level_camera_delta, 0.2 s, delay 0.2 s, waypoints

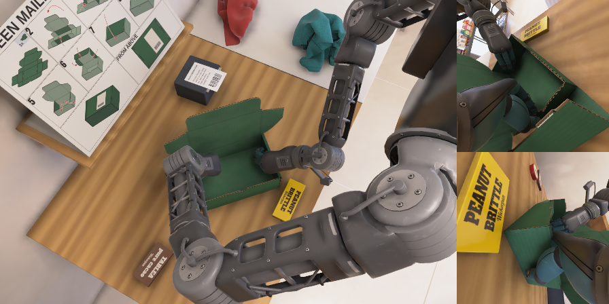R 70 1112 502, -25 75 62, -94 -3 -35, 4, tips 17 35 124, 20 54 124, 4 54 124, -12 54 121. L -129 1088 443, -42 87 24, -89 -34 -31, 1, tips 17 -34 124, 20 -51 124, 7 -49 125, -11 -43 56. Base. Camera 1138, -4 91 42, 100 4 0

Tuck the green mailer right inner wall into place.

R503511505509498503496t500524491i500492497m500498499r500499500 L503480500500500500523t498509500i501487501m500485500r500501506 B500500500
